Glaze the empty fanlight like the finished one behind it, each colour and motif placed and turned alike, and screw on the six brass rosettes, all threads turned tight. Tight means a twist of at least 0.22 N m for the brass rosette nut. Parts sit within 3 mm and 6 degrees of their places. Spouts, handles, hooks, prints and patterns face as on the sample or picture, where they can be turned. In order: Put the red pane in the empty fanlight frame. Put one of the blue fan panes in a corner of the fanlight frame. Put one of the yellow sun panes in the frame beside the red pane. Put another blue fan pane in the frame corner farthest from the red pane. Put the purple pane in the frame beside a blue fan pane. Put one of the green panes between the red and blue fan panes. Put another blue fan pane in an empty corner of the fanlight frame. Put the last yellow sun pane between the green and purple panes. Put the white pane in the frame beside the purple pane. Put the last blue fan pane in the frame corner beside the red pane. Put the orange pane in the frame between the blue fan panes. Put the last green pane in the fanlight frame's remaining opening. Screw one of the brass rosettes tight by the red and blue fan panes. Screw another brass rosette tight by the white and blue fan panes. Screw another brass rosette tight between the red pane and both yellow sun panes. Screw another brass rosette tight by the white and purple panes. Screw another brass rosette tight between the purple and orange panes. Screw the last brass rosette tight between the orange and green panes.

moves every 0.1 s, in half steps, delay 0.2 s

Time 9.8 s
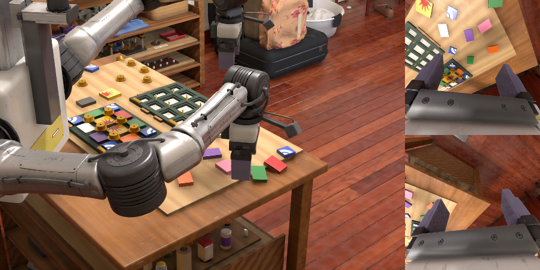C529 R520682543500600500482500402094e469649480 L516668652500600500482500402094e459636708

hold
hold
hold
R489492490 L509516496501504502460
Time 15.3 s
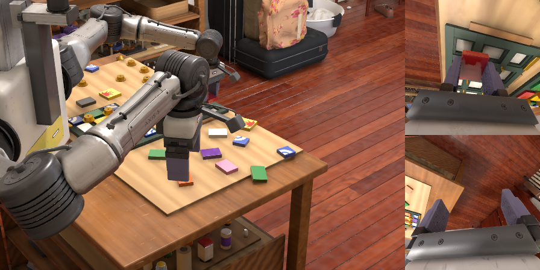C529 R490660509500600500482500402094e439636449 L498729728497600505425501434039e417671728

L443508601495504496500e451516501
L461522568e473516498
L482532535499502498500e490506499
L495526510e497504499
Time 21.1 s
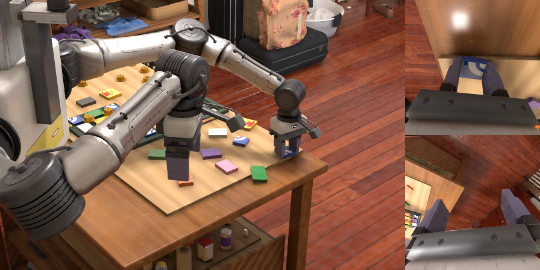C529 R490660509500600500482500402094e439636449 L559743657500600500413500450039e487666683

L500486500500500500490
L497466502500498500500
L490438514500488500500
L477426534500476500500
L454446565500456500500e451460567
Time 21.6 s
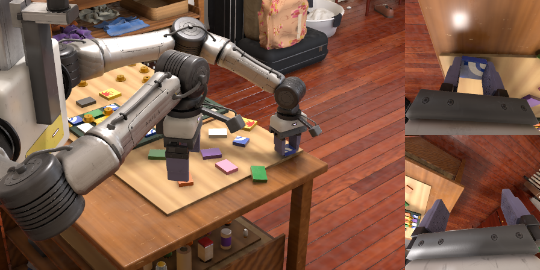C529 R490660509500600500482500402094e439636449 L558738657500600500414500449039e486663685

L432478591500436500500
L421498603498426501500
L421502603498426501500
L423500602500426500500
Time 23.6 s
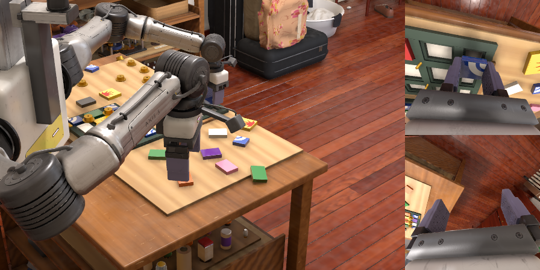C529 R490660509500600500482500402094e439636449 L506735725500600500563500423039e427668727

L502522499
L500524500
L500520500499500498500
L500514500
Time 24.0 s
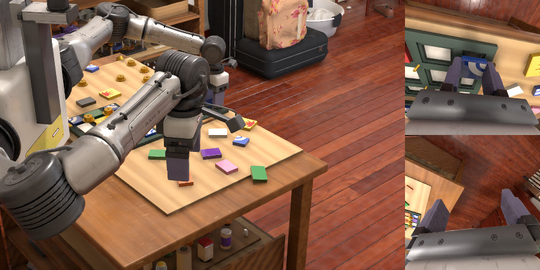C529 R490660509500600500482500402094e439636449 L507737725500600500563500422039e429668726

L500512500500500500510
L500506500500500500507
hold
L500500500
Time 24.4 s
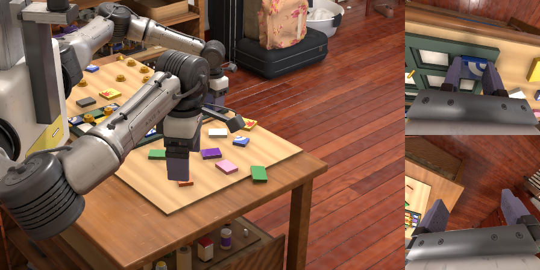C529 R490660509500600500482500402094e439636449 L506741725500600500563500422039e429668726

hold
hold
hold
hold
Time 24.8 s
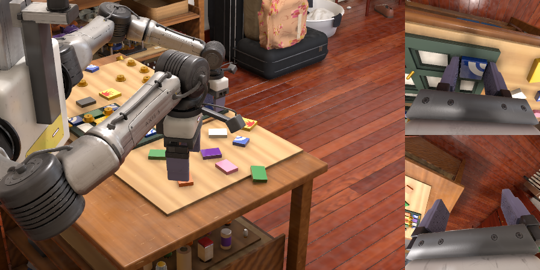C529 R490660509500600500482500402094e439636449 L507741725500600500563500422046e429668726

L500482500
L503462498500498500526
L522446479500490500500
L545444455500480500500
L569460430500472500500
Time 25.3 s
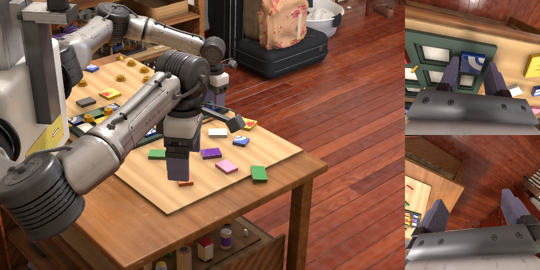C529 R490660509500600500482500402094e439636449 L508734723501600500565500424052e429667726

L582486417501466502500
L583502414501464502500e599474458
L575506421500466500500e592476455
L554514444499476498500
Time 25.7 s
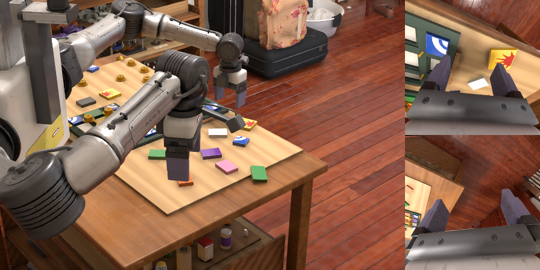C529 R490660509500600500482500402094e439636449 L524729708500600500581501441072e446663720

L530522469500486500500
L510518489
hold
hold
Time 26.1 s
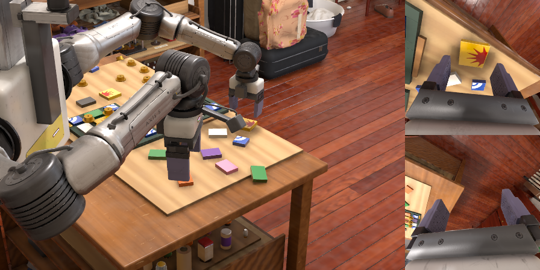C529 R490660509500600500482500402094e439636449 L532733699499600500587501452072e456661715

hold
hold
L500516500
L500532500499500498500
L500542500
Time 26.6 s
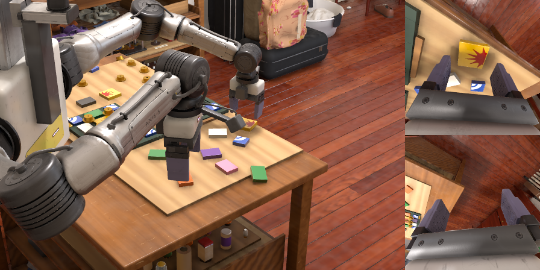C529 R490660509500600500482500402094e439636449 L532733700500600500587500451072e456662715

L500538500500500500475
L500530500
L500520500
hold
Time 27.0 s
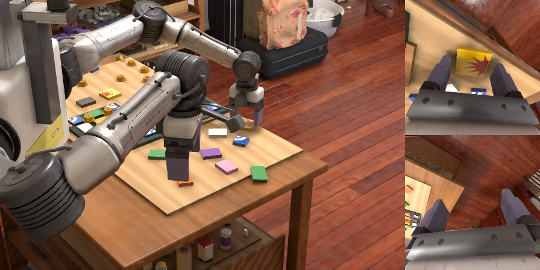C529 R490660509500600500482500402094e439636449 L532741700500600500587500451072e458664714

hold
hold
L500500500
hold
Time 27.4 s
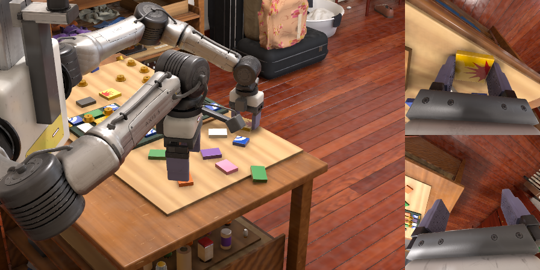C529 R490660509500600500482500402094e439636449 L532743700500600500587500451055e458664714

hold
L500484500
L497464502
L486438511500504500500
L467428526500506500500
L436446548500512500500
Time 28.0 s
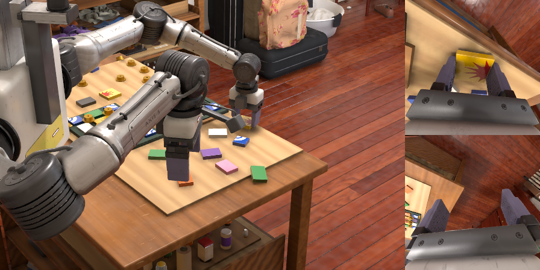C529 R490660509500600500482500402094e439636449 L531738700500600500587500451055e455663716

L407478567500516500500
L393498574498518501500
L393502574498520501500
L396502574501520502500e385536524
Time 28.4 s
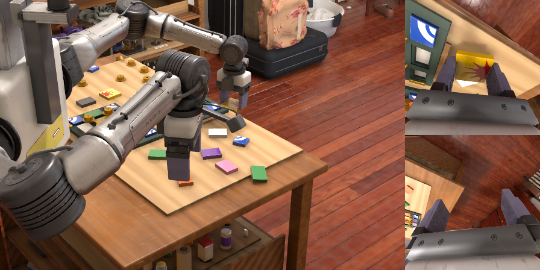C529 R490660509500600500482500402094e439636449 L516729710501600500582499443055e434665725

L397500576501518502500
L396500574500518500500
L394502575500518500500
L399504572501518502500e400528495
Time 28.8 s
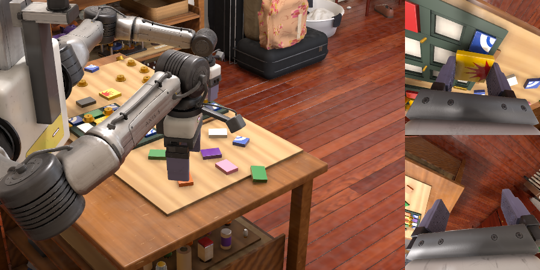C529 R490660509500600500482500402094e439636449 L491729728500600500572500431055e410673729

L407510567501518502500e414524491
L438522544500512500500e445516492
L469532522e478510495
L493524507
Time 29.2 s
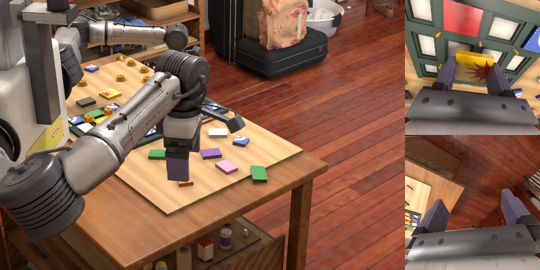C529 R490660509500600500482500402094e439636449 L474730740500600500564500423055e392678727

L503510501500502500500
hold
hold
L500510500
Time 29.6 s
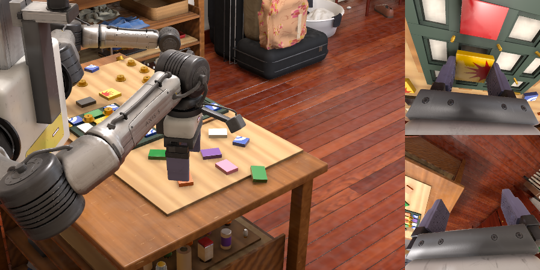C529 R490660509500600500482500402094e439636448 L472735741500600500563500422055e392678727

L500520500
L500524500500498500500
L500518500
L500514500
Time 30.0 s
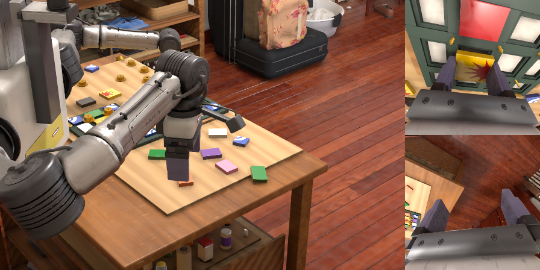C529 R490660509500600500482500402094e439636449 L472738741500600500563500423055e392678727

L500512500500500500510
L500508500500500500507
L500502500
hold
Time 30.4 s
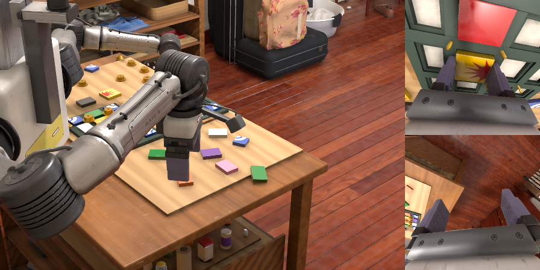C529 R490660509500600500482500402094e439636449 L472741741500600500564500423055e393678727

hold
hold
hold
hold
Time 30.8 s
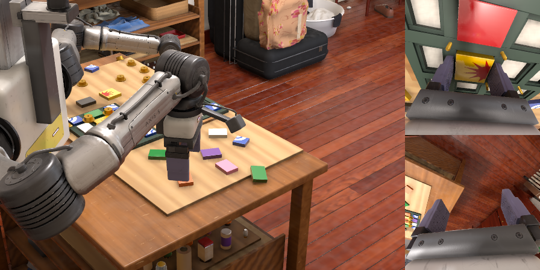C529 R490660509500600500482500402094e439636449 L472741741500600500564500423062e393678727

L500480500
L500460496500500500494
L505446471500494500500e493498500
L512444438500486500500e500502500
L519462404500480500500e510504501
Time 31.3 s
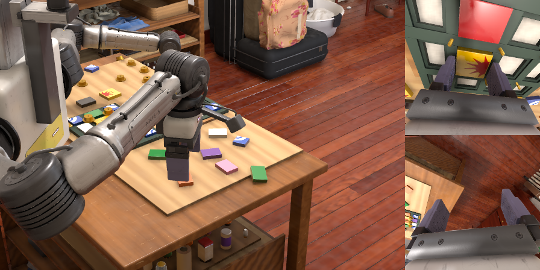C529 R490660509500600500482500402094e439636449 L472735740500600500564500423056e392678727

L521486384500476500500e521496503
L522500374500474500500e534494504
L520502376498474501500e544492505
L523500376498474501500e558488505
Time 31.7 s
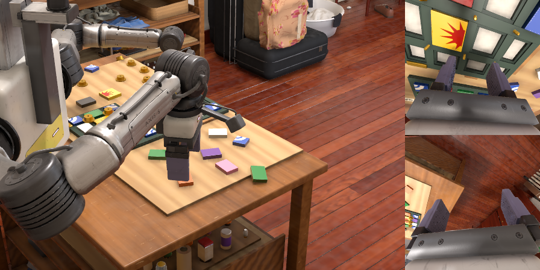C529 R490660509500600500482500402094e439636449 L476729717500600501576500435056e395677727

L523502376500474500500e565484506
L522502379500474500500
L519504388497476499500
L513516420497482499500
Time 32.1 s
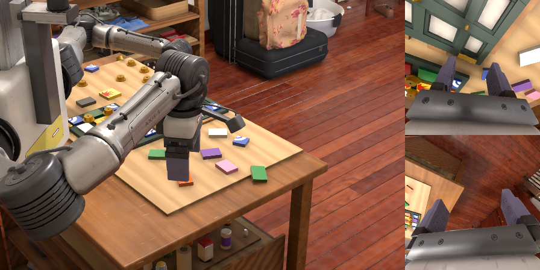C529 R490660509500600500482500402094e439636449 L480729695500600501586500449056e409674729

L509524454500490500500
L503518482
L501506494
hold
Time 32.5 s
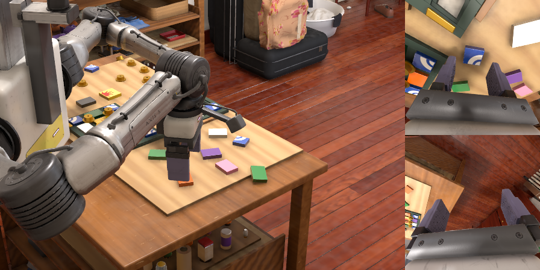C529 R490660509500600500482500402094e439636449 L483732680500600501591500459056e419670728

hold
L500518500
L500534500
L500542500
L500538500497500499475
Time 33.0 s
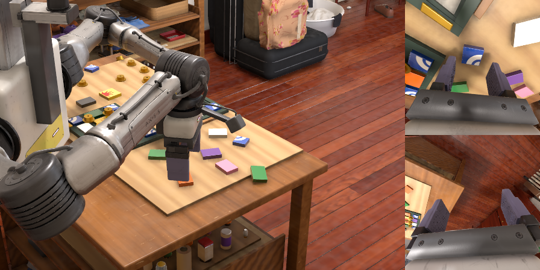C529 R490660509500600500482500402094e439636449 L483735680500600500591500458056e420670728

L498530501
L498520501500500500500
hold
hold
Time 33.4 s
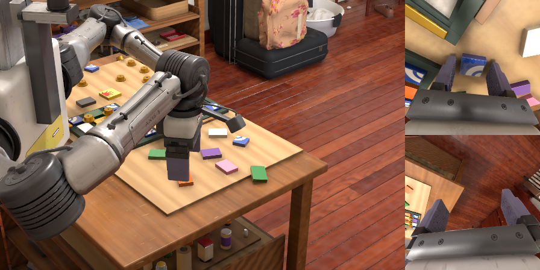C529 R490660509500600500482500402094e439636449 L483742680500600499591500458056e422670728

hold
L500500500
hold
hold
